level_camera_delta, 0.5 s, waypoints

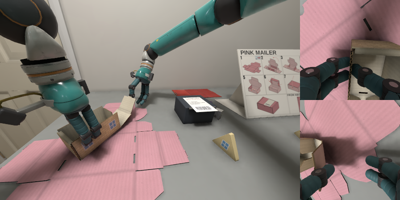R -62 192 411, -29 84 -45, 45 54 71, 47, tips 0 -32 145, 12 32 147, -12 32 146. L -156 187 189, 6 99 9, -85 0 53, 0, tips 0 8 144, 12 -6 145, -12 -6 145. Base. Head -45 25. Camera 1049, 0 42 91, 100 0 0

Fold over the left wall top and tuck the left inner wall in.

R479476467518500489501t500499500i500500499m500500500 L504511505489500507500t500480489i500515493m500514493 B500500500
